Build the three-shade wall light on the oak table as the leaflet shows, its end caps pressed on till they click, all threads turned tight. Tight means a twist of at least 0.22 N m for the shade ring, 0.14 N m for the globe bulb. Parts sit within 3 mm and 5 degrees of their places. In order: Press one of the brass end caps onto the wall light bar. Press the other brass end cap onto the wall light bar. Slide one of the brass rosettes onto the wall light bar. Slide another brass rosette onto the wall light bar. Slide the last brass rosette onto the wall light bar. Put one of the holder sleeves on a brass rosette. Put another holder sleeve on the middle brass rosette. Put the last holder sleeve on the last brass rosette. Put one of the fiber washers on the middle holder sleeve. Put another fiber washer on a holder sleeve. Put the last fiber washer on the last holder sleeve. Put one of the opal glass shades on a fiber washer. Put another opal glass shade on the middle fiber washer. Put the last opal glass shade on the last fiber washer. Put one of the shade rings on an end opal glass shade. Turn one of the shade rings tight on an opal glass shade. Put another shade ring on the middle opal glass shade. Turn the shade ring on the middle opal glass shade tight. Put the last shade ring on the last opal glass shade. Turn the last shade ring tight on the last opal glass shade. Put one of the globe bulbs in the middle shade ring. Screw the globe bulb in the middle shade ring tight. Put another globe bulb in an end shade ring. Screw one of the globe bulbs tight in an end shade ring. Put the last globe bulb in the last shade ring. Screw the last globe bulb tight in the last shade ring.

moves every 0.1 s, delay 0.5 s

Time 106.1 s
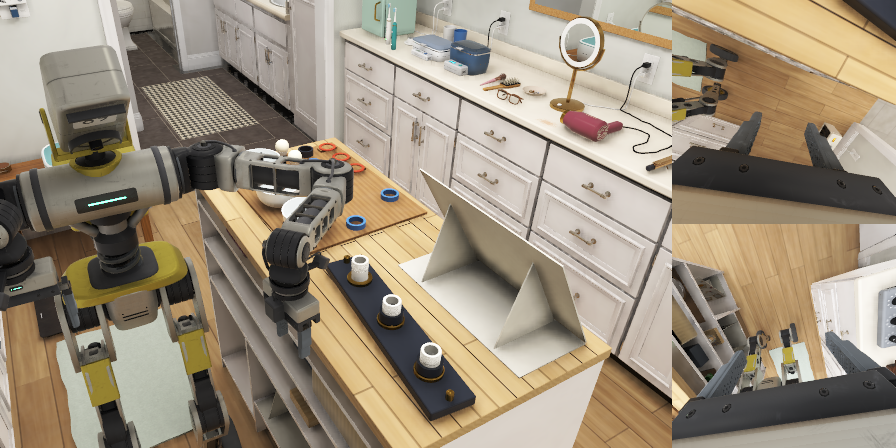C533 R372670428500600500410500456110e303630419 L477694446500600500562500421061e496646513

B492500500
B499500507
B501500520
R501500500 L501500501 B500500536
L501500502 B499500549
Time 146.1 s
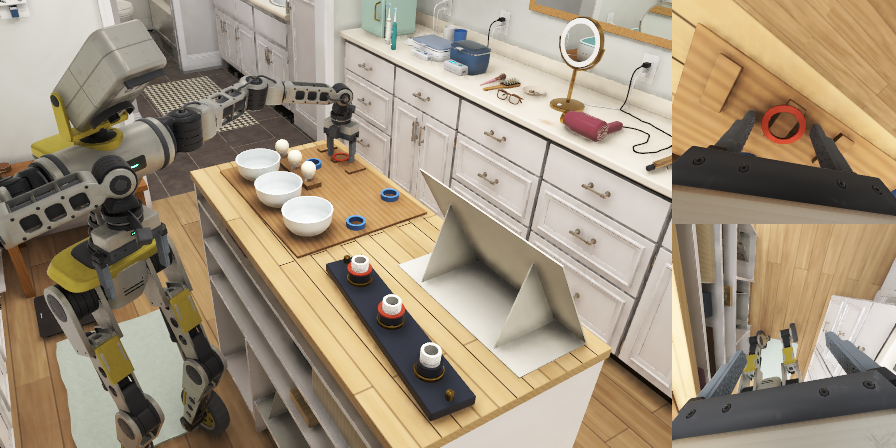C533 R406670461500600500439500420110e345629425 L502717679500600500579500439076e436650651

hold
L500489497e494501502
L498478492e489500505
L493474479e480498509
L490475465
L487477456
L486479452
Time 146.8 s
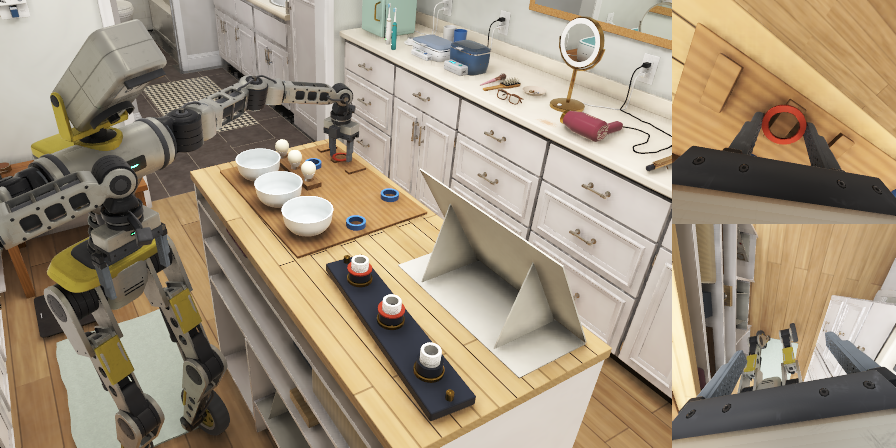C533 R406670461500600500439500420110e345630425 L501717679500600500579500439057e436650651

L486480450e483500505
L486481449
L486484449
L485489448
L485494447e501502500
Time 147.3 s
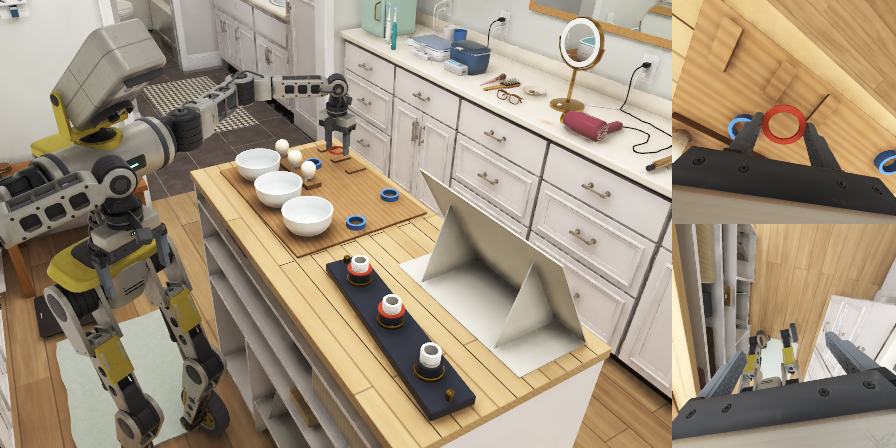C533 R406670461500600500439500420110e345629425 L498704665500600500579500439057e426648655

L485498447e505504499
L485500446
L485500446
L485500448
L486500451
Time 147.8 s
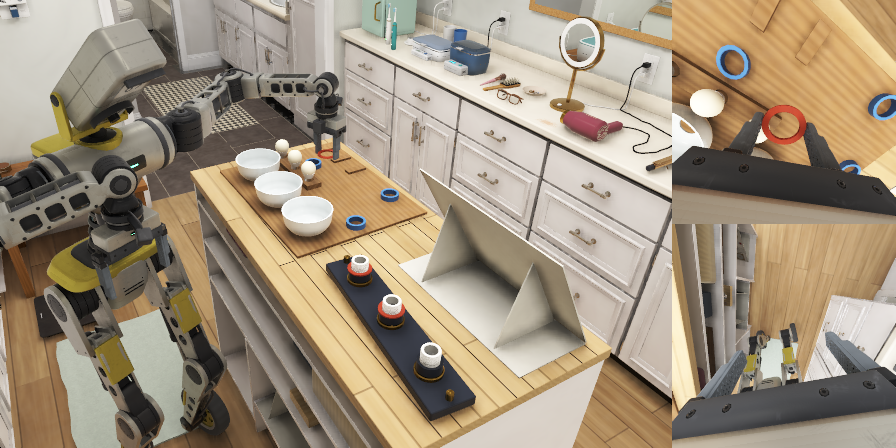C533 R406670461500600500439500420110e345629425 L490695638501600500579500439057e420647657

L489500461
L492500472
L496500485
hold
hold
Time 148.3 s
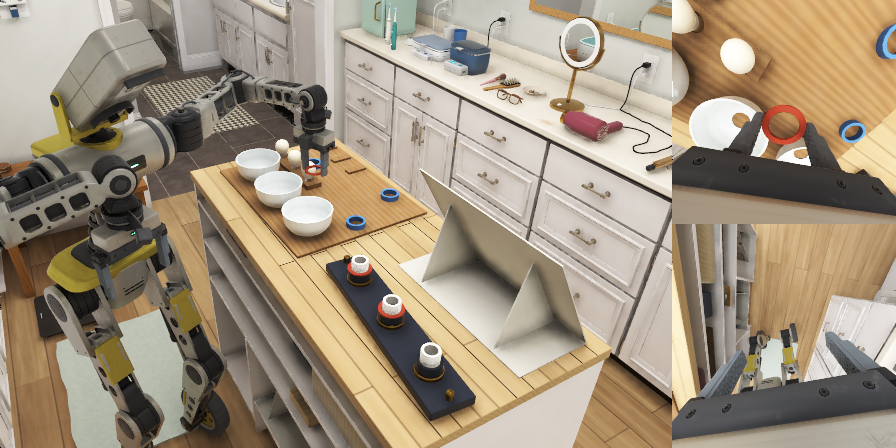C533 R406670461500600500439500420110e345629425 L482694610500600500579500439057e426647655

hold
B500500496
B500500486
B500500472
R499500499 L500500499 B500500458
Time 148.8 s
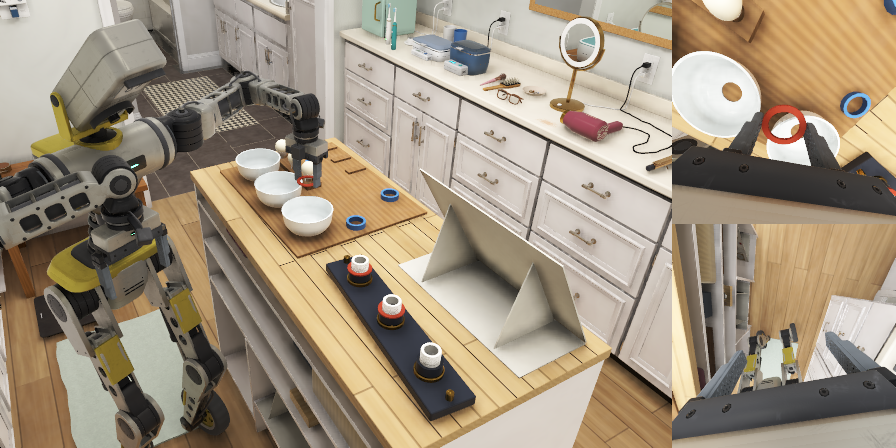C533 R406670461500600500439500420110e345629425 L478694597500600500579500439057e433647653

B500500446
L500500499 B500500437
B500500431
B500500428
B500500429
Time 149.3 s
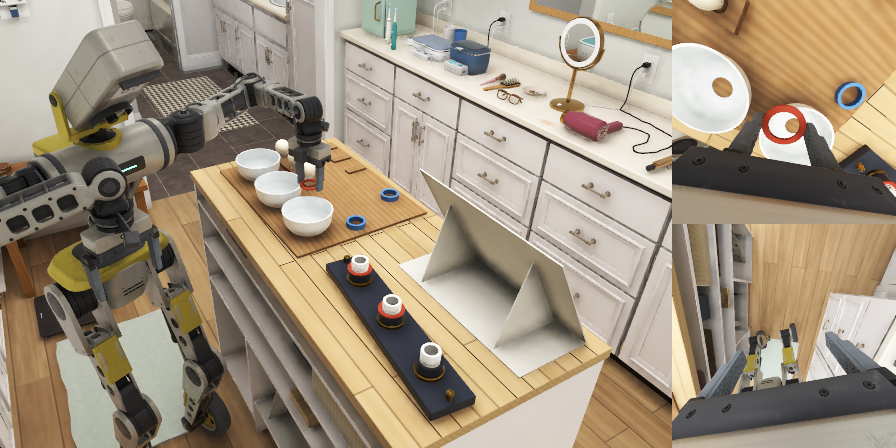C533 R401670459500600500435500424110e340629425 L481694590500600499576500434057e437647649

B500500433
B500500440
B500500450
B500500462
B500500476
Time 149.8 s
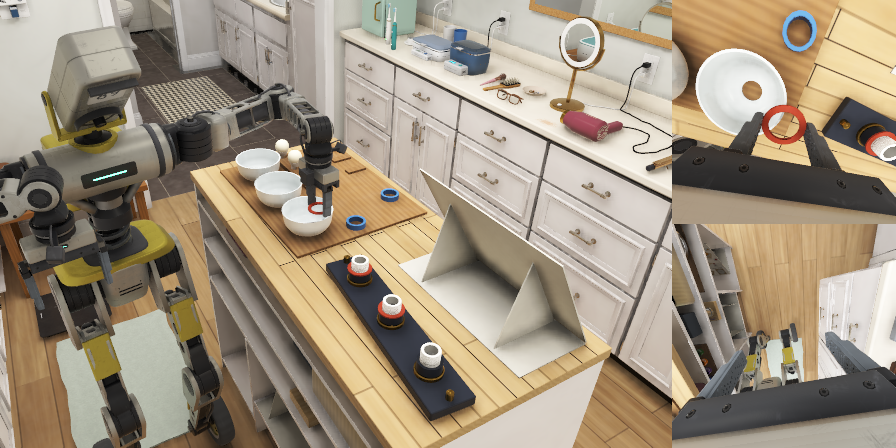C533 R377670451500600500418500443110e311629433 L487694558500600500557500418057e459647628

L500500501 B501500490
R501500500 B506500500
B515500504
L501500499 B526500506
B537500508
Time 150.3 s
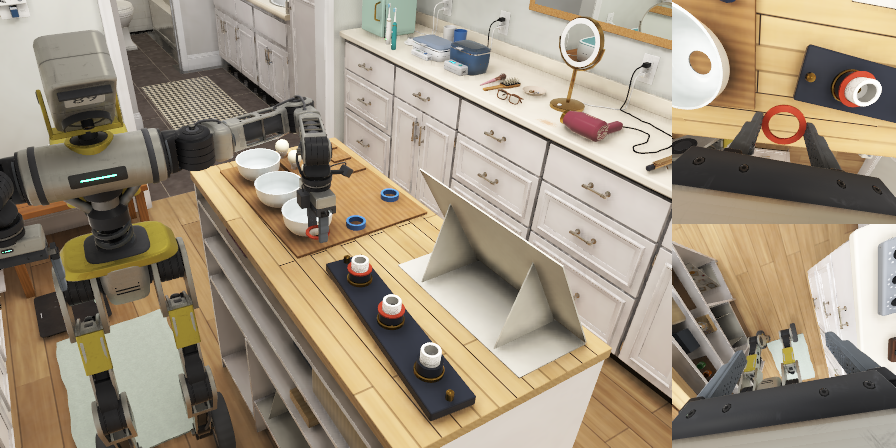C533 R358670449500600500409500459110e288630446 L487694533500600500540500408057e474647605

B546500510
B553501512
B559501513
B563501514
B566501515
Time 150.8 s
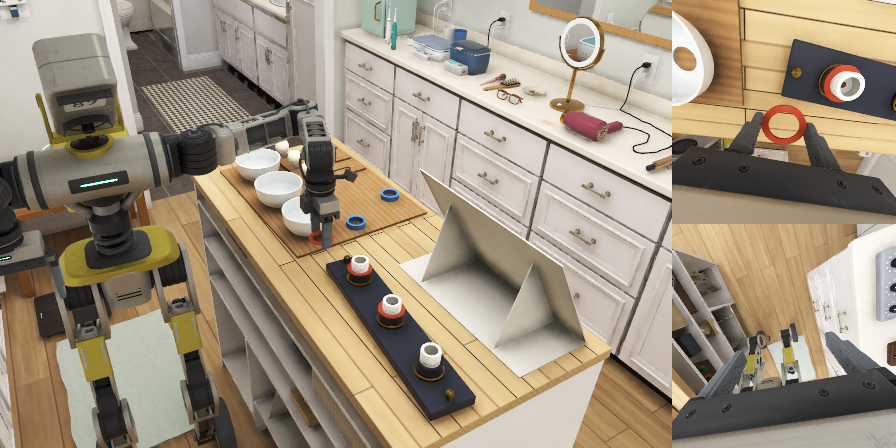C533 R362670442500600500409500459110e290629441 L490693527500600499540499409057e476647599

B566501515
B565501515
B562501514
B557501513
B550500511
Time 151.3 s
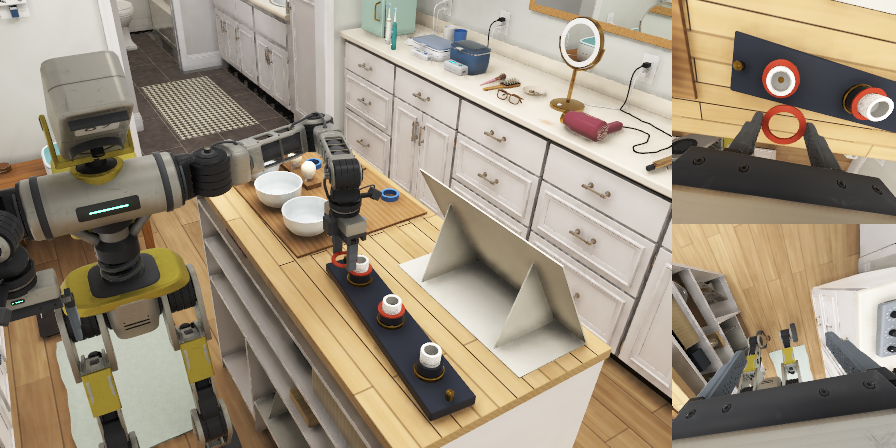C533 R380670414500600500411500455110e308629411 L504694505500600500545500411057e486647577

B542500509
B533500508
B523500506
B512500503
B503500503
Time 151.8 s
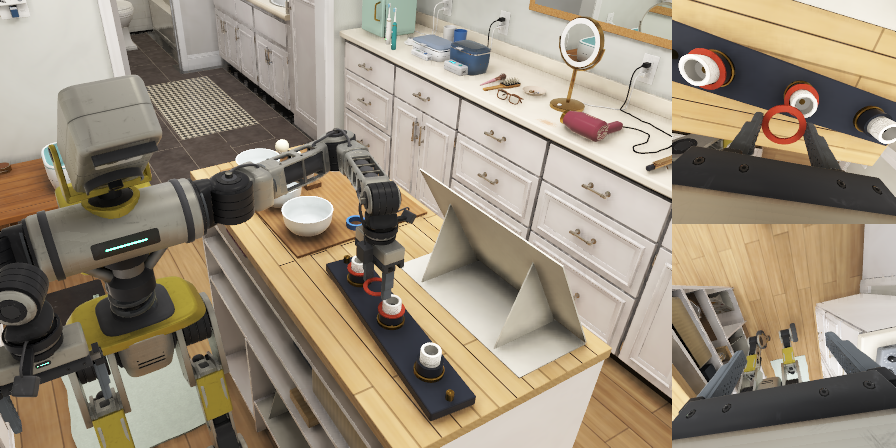C533 R402670384500600500413500450110e330629377 L521694482500600500550500413057e499647553

B499500511
B499500523
R501500500 L500500501 B500500536
B501500547
R501500501 L500500501 B501500557
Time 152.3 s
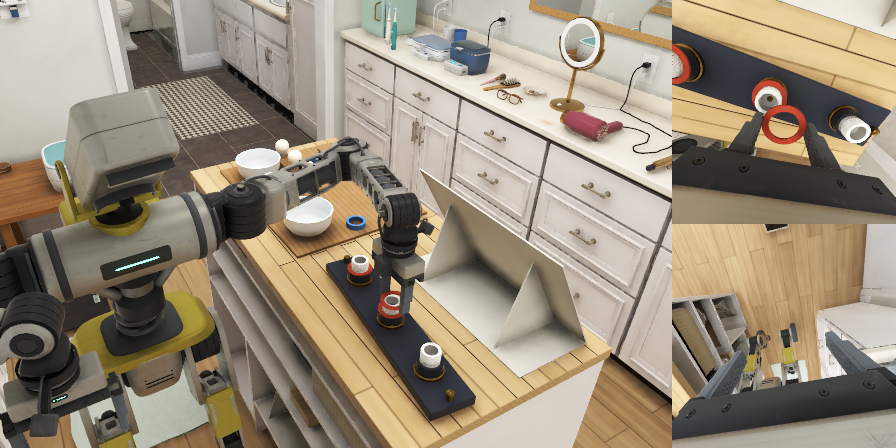C533 R411670373500600500415500448110e341629362 L528694473500600500551500414057e506647542

B501500565
B500500571
L500500501 B500500574
B500500576
B500500576
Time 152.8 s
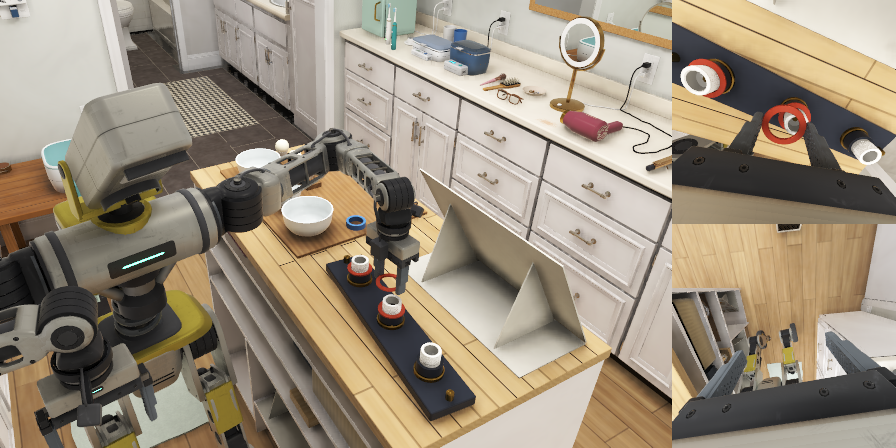C533 R423670376500600500422500438110e352629357 L526693490500600500562500421057e497647553

B500500573
B500500568
B500500562
B500500554
B500500544
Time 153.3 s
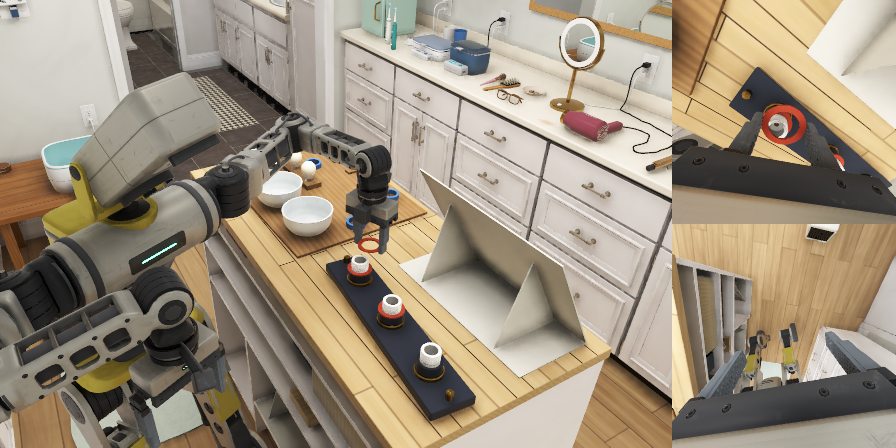C533 R448670386500600500442500419110e385629348 L516694524500600499581500441057e472647576

L500500499 B500500533
B500500520
R500500499 L501500499 B500500508
L501500499
hold
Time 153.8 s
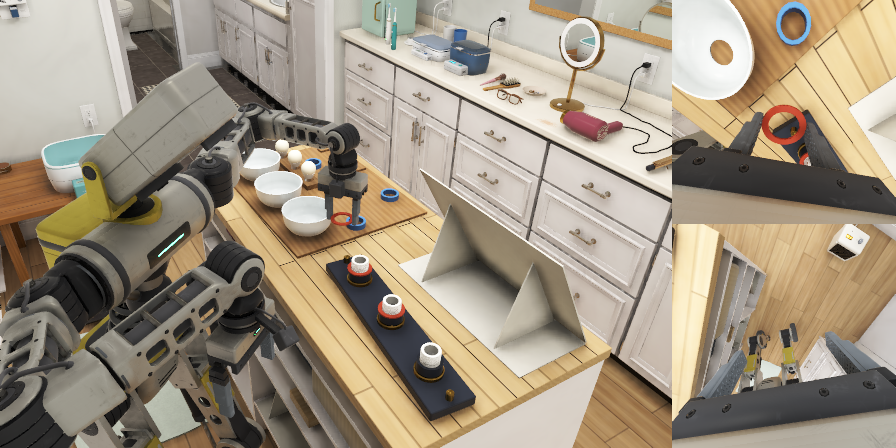C533 R467670401500600500462500407110e416629349 L501694551500600499592500462057e444647591

hold
hold
L506500487
L512500472
L518501460
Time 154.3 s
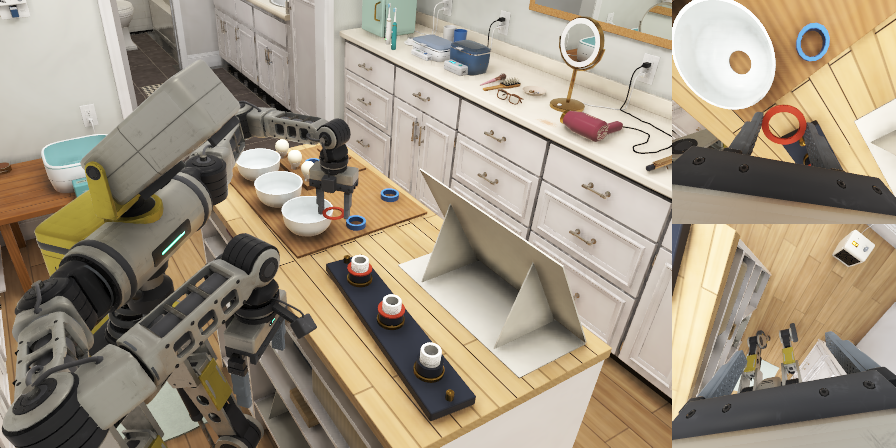C533 R470670404500600500467500406110e424629350 L497694555500600500594500467057e436647594

L521501453500499500500
L522500450
L522500449
L522500449
L522501449
L522501450e543501465
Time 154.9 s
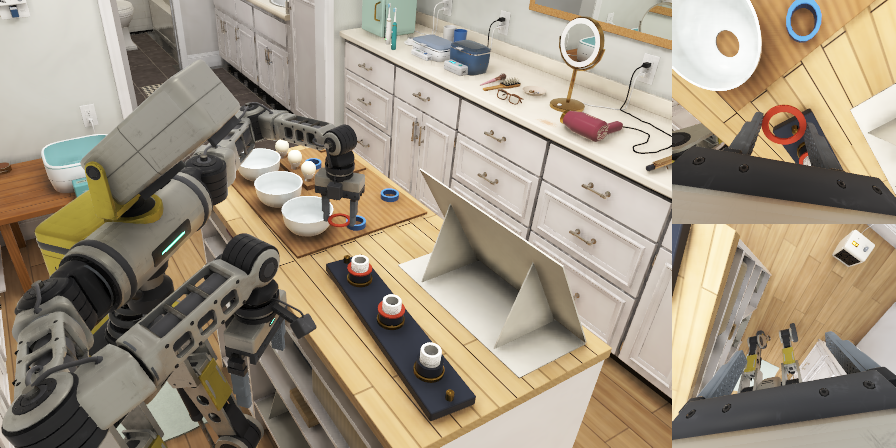C533 R470670404500600500467500406110e424629350 L501694545500600500594500466057e447648592

L522501450500499499500e539499462
L523500450e536498459
L522500449499499500500e532500456
L522500449
L523500449
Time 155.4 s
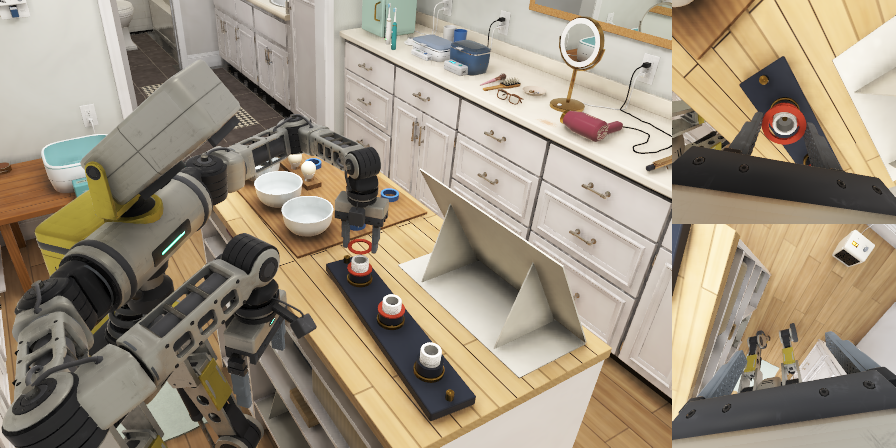C533 R470670404500600500467500406110e424629350 L513694517500600500595500467057e475650578

L523500450
L522500450
L522501450500499499500
L523501450
L522501452
